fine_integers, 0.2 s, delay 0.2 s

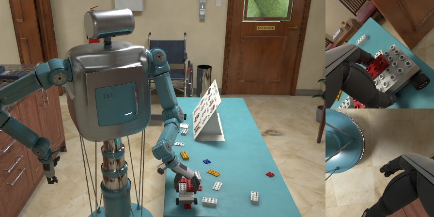R -3 -303 767, -73 41 -55, 45 -33 -83, 96, tips 15 -12 123, 21 106 124, 4 106 125. L 468 178 791, 0 0 -100, -52 -85 0, 59, tips 16 -14 124, 21 -90 128, 4 -87 125. Base. Camera 1469 -447 1707, -82 42 -40, 46 89 0
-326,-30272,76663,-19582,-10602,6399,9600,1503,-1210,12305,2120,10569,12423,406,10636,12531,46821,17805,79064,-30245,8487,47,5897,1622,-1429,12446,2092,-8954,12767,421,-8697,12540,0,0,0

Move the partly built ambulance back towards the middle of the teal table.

-331,-30273,76658,-19583,-10603,6398,9600,1500,-1198,12309,2123,10560,12426,403,10630,12534,46820,17806,80364,-30243,8473,61,4421,1535,-3290,12153,2091,-8672,12811,475,-7176,12331,-1,-3,0
